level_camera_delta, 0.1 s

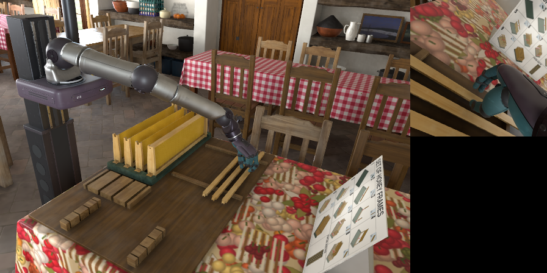R 211 706 1125, 0 100 0, 88 0 -48, 23, tips 15 28 125, 23 66 125, 7 66 125, -10 40 66, -21 39 60. Base. Camera 1526, 2 45 89, 100 -5 0

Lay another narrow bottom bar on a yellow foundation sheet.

R500503500500500500499t500500500i500500500m500500500r500500499l500500500 B500500500
